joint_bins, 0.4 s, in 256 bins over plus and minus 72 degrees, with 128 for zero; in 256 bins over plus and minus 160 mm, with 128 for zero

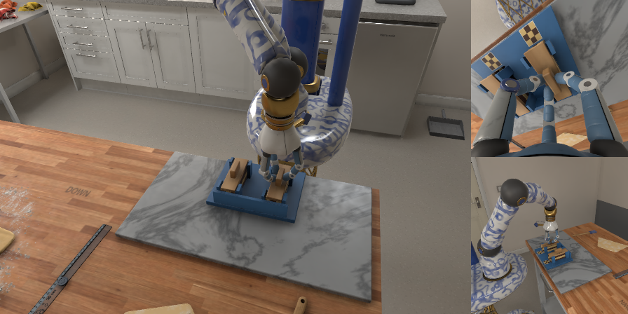R joints -122 -37 -99 119 -39 63 14, 416 43 91, -5 2 -100, 87 49 -4, 15, tips 0 -15 145, 16 9 147, -12 6 144. Torso joints 562. Base. Camera 1013 133 625, -74 -24 -63, -29 96 -3

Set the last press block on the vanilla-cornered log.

128 128 128 128 128 128 128 37 128 124 129 134 132 130 124 129 128 128 128 128 128
